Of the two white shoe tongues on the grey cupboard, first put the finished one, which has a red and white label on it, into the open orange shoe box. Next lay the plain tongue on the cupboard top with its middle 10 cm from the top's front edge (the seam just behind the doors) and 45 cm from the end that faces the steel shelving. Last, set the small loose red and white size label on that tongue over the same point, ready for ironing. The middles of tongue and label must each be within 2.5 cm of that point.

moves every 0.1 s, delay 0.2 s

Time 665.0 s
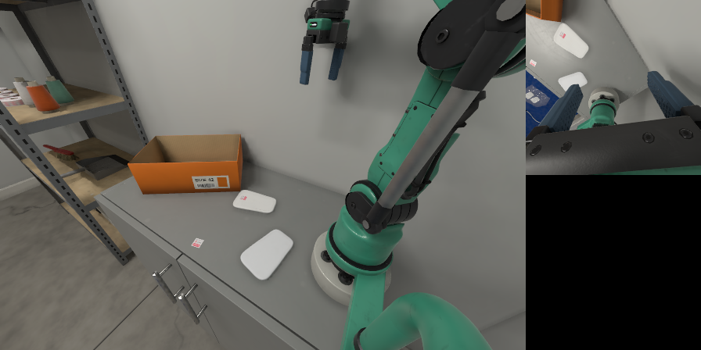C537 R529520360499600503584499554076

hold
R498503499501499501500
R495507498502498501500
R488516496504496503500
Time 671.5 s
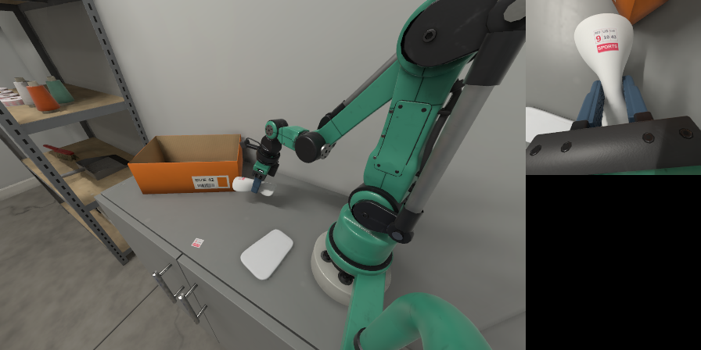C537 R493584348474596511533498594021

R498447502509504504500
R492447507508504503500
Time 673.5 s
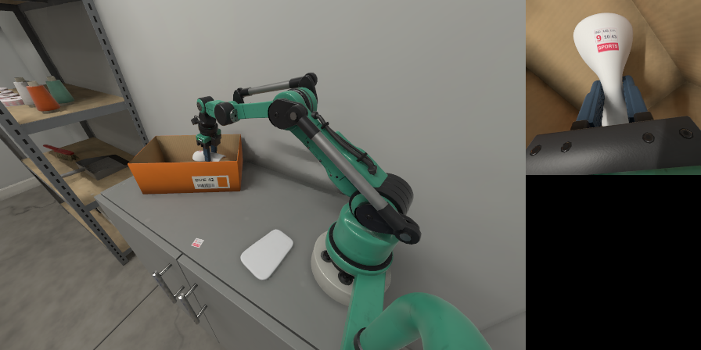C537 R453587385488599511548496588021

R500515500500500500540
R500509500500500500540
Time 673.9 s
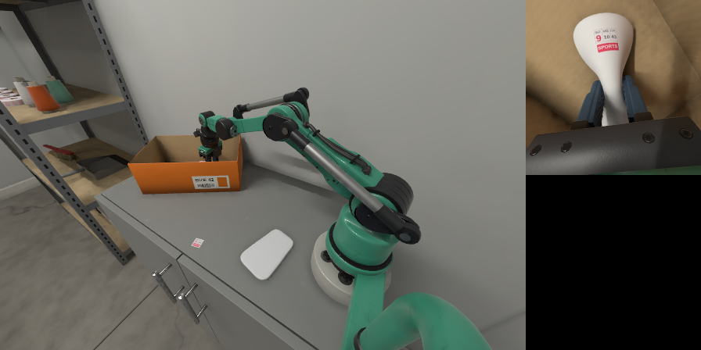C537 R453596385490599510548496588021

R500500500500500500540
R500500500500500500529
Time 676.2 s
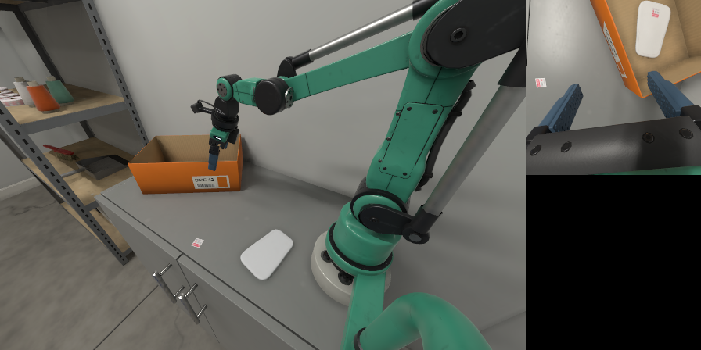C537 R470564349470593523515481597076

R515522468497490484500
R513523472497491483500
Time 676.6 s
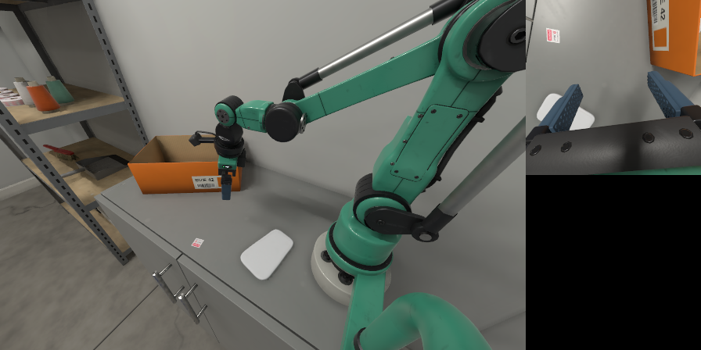C537 R477573333487598517494482598076

R511523477495491485500
R510521478495492486500
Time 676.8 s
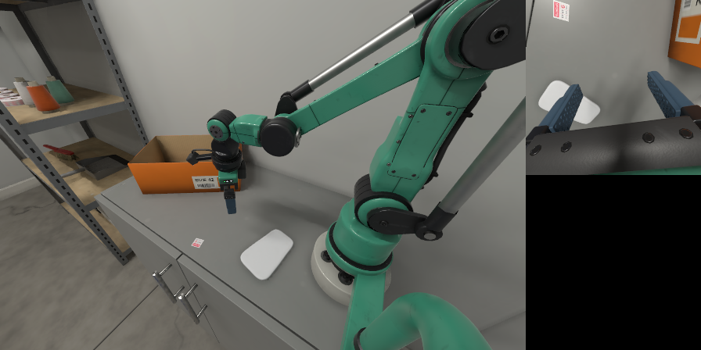C537 R480578327498599515485485598076

R509519480496493487500
R507514486497495490500
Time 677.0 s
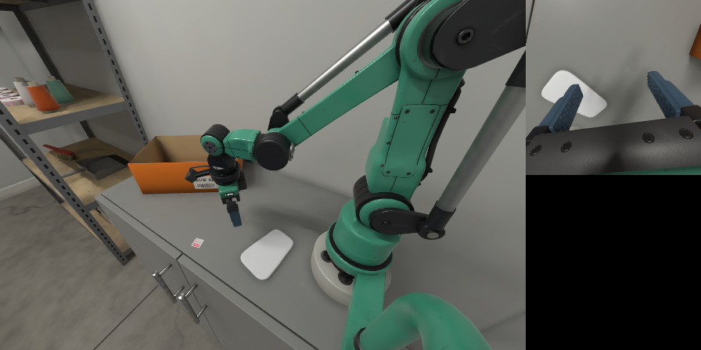C537 R483583323509599512477491597076

R504508492497497494500
R502504496
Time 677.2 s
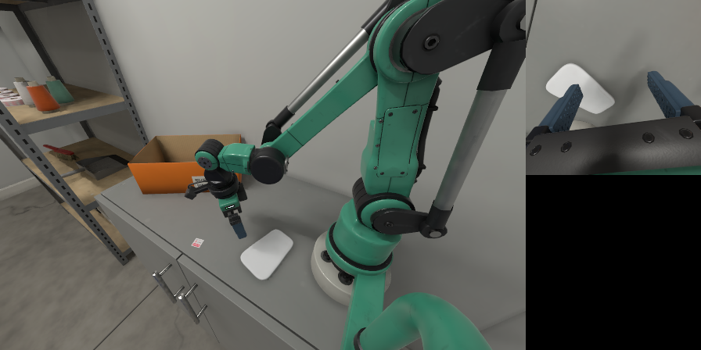C537 R485587318518598509471496596076

R500501499
R500500500500500500500
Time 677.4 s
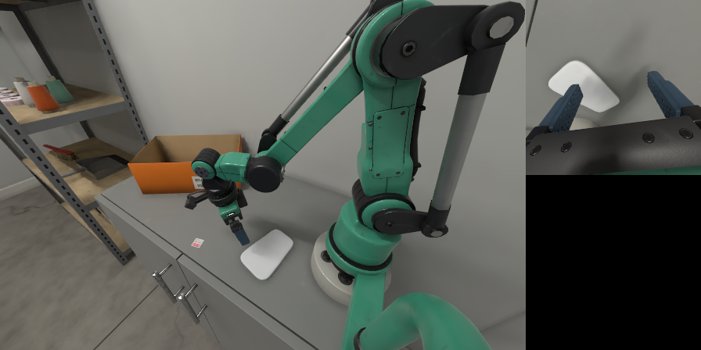C537 R486589316523597508468500595076

hold
hold
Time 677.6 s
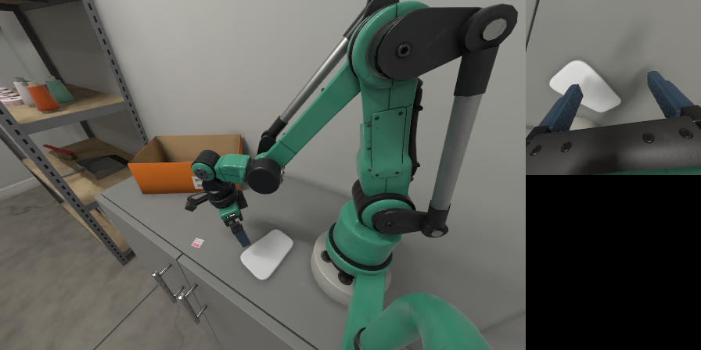C537 R486590316523597507468500595076

R500504500
R501508501
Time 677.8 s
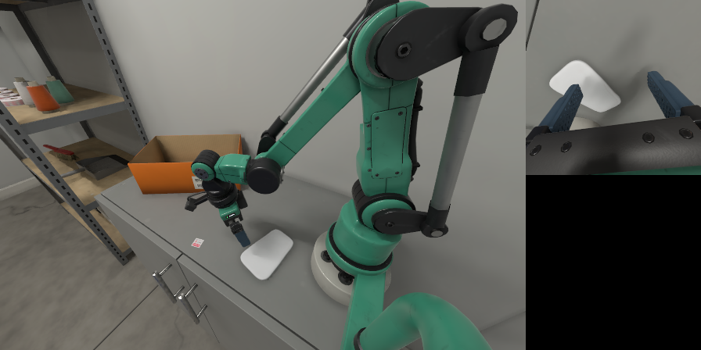C537 R486590316523597508468500595076

R502514501500501500500
R503519501
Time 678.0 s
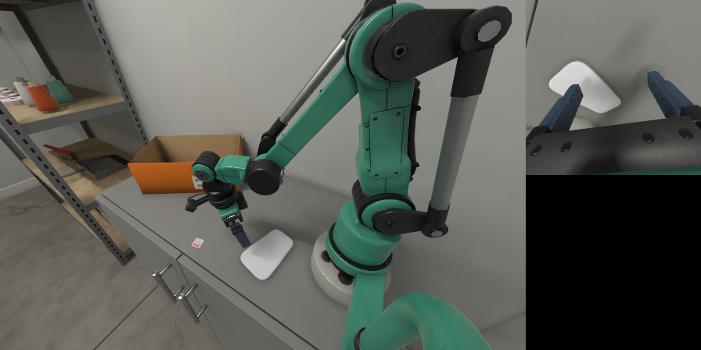C537 R486591316523597508468500595076

R502517501
R501512501
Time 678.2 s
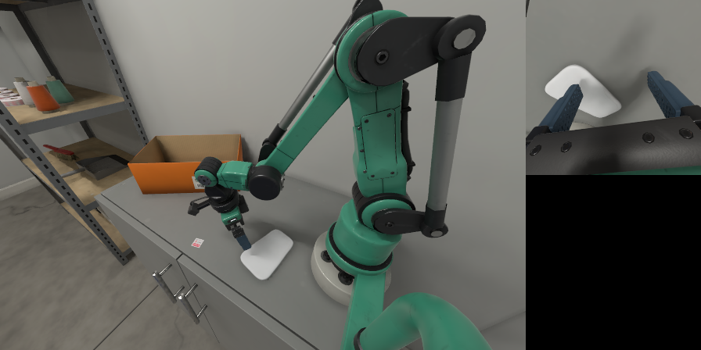C537 R486594316523597507469500595076

R500507501
R500505500
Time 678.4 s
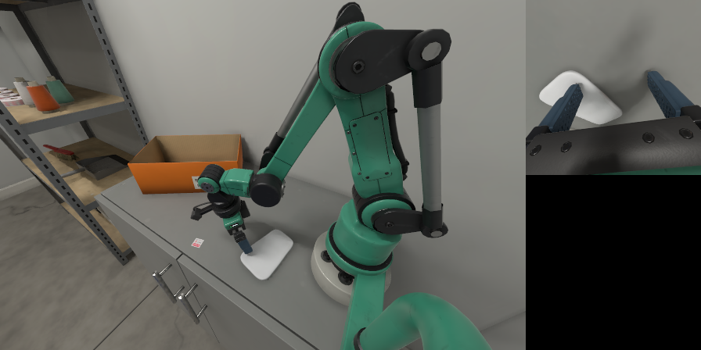C537 R487597316523597507469500595076

R499502500500499501500
R497501500499498502500
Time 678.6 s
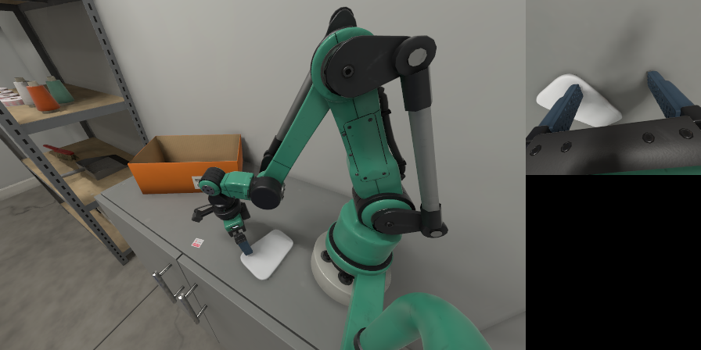C537 R487599317523597507469500595076

R494501500498496504500
R492501501498493506500
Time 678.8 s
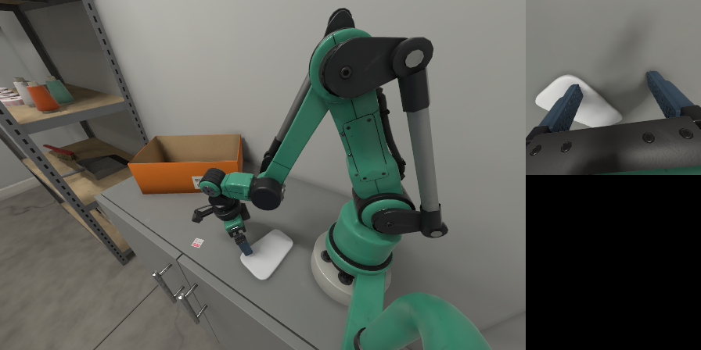C537 R486599316522597507468500595076

R489501501498491507500
R487501501497489508500
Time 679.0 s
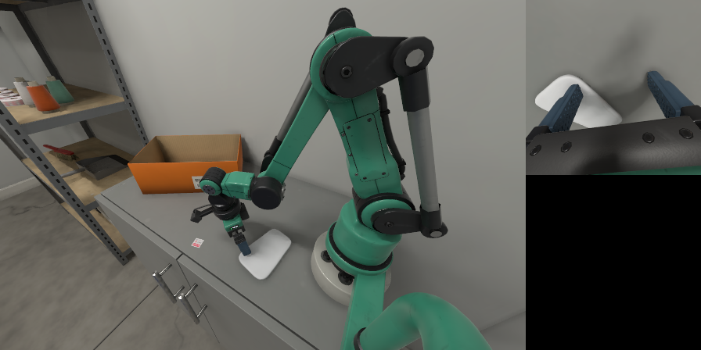C537 R485599316519598506465501593076

R486502501496487508500
R486502501497487506500
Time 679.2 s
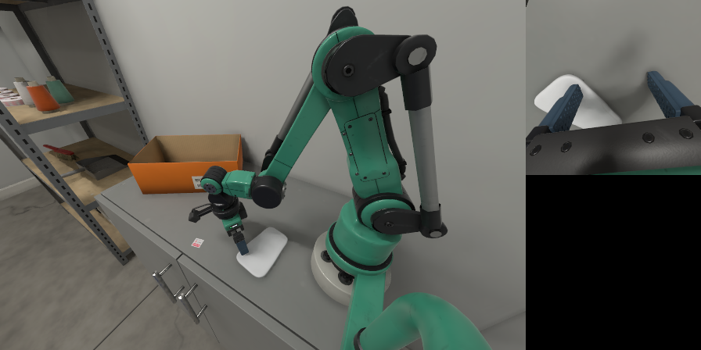C537 R483599317514599506460500592076

R484501501498486504500
R483501501500484502500
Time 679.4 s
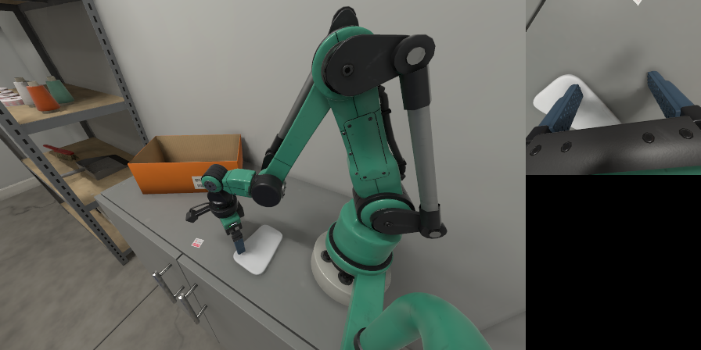C537 R480600317507600503449501586076

R484501500500484501500
R485501500500485500500
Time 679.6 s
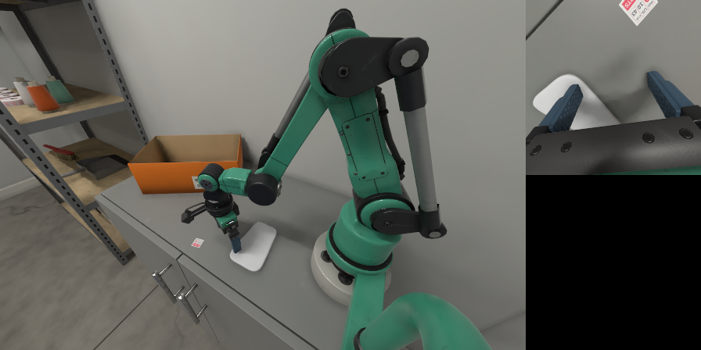C537 R476600317505600503440501580076

R485501500501484500500
R485501500501484500500
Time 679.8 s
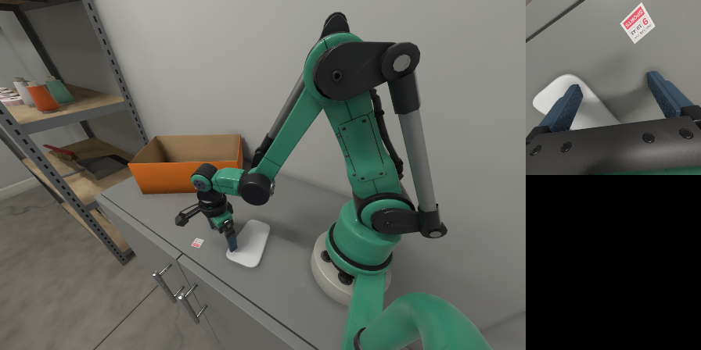C537 R473600317504600503431501572076

R485501501500484501500
R487501501500484501500
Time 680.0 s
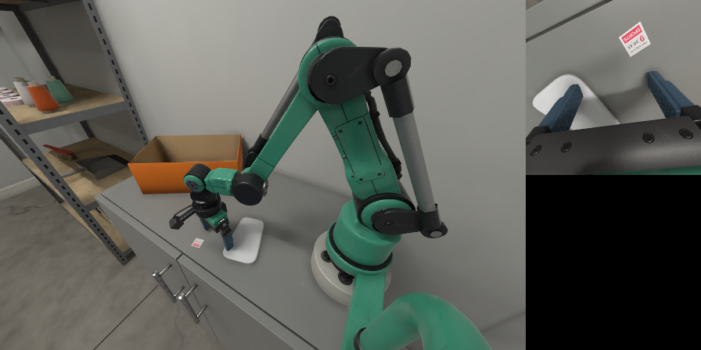C537 R470600317504600503425501566076

R488501501501484500500
R488501501501485500500
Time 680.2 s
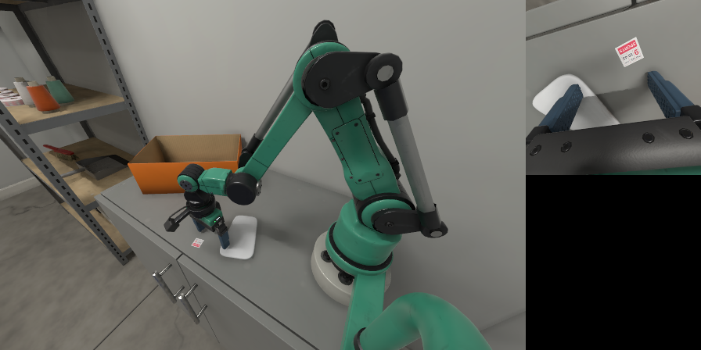C537 R467600317503600504416501554076

R489501501500487500500
R492501500500489501500
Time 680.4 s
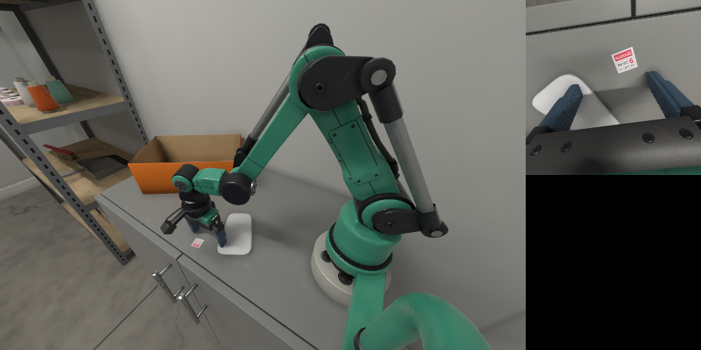C537 R464600317503600504410501544076

R495501500501492501500
R497501500501495500500
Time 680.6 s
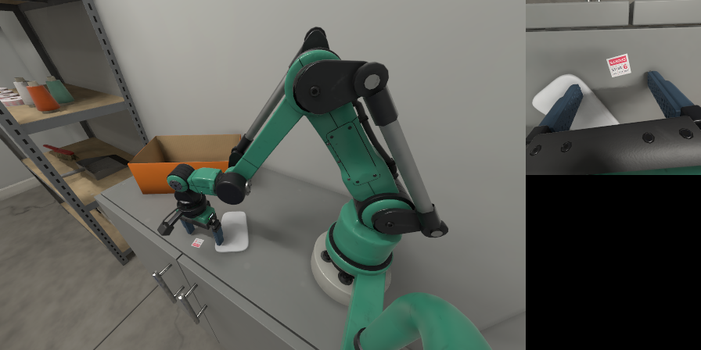C537 R462600317503600504406501535076

R498501501
hold
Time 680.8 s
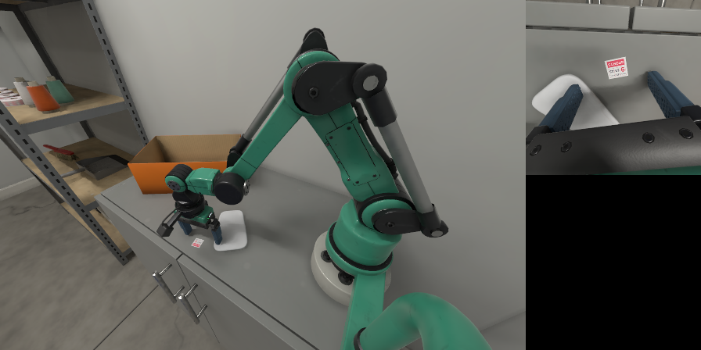C537 R461600317502600505405500531076

hold
hold
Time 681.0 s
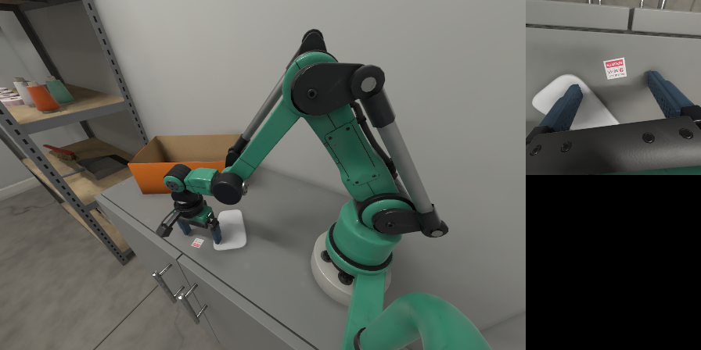C537 R461600317502600505404501529076

R500495500
R500489499499500501500
R499483498496500502500
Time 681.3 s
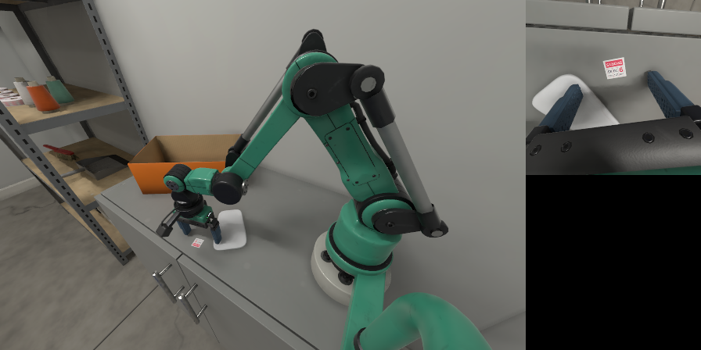C537 R461600318502600505404501529076

R498481497492500503460
R497486495487501504460
